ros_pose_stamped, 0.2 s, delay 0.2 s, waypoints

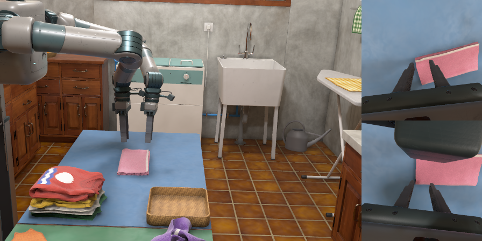R 443 118 853, 6 -10 -99, -2 -99 10, 45. L 547 121 852, -6 -11 -99, -2 -99 11, 45. Base. Camera 689 -1603 1476, 0 96 -30, 100 1 3
right_pose: {position: {x: 0.4432, y: 0.1179, z: 0.8525}, orientation: {x: 0.998, y: -0.010, z: 0.032, w: 0.052}}
right_gripper: {position: 0.0450}
left_pose: {position: {x: 0.5473, y: 0.1210, z: 0.8523}, orientation: {x: 0.998, y: -0.012, z: -0.030, w: 0.053}}
left_gripper: {position: 0.0449}
base: {forward: 0.0000, left: 0.0000, turn_left: 0.000}

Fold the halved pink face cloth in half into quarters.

right_pose: {position: {x: 0.4407, y: 0.1177, z: 0.8176}, orientation: {x: 0.998, y: -0.010, z: 0.034, w: 0.053}}
left_pose: {position: {x: 0.5419, y: 0.1228, z: 0.8166}, orientation: {x: 0.998, y: -0.012, z: -0.030, w: 0.053}}
base: {forward: 0.0003, left: 0.0000, turn_left: 0.000}
